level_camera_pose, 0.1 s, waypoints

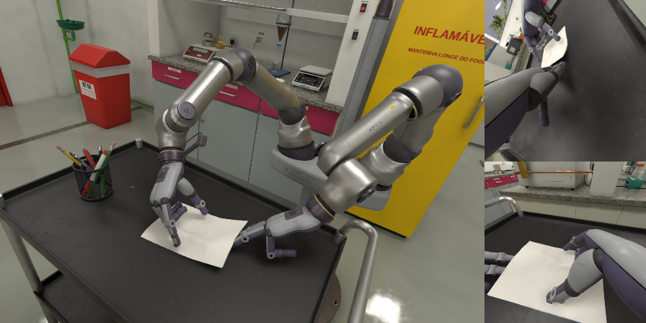R -74 466 468, 53 82 -23, -47 5 -88, 61, tips 19 -4 137, 28 111 138, 5 36 99, -11 31 88. L 139 502 413, -1 97 -24, 100 -1 -9, 34, tips 61 -114 82, 34 -160 104, 5 -170 111, -10 -25 88. Camera 1340, 6 51 86, 99 -11 0
R481617367553582477453505412061t500500500i500500500m500500500r500500500 L535626353499597476600499491034t500500500i500500500m500500500r500500500

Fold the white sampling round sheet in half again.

R481621367553582477454505411061t499501500 Lt501500499m500499499
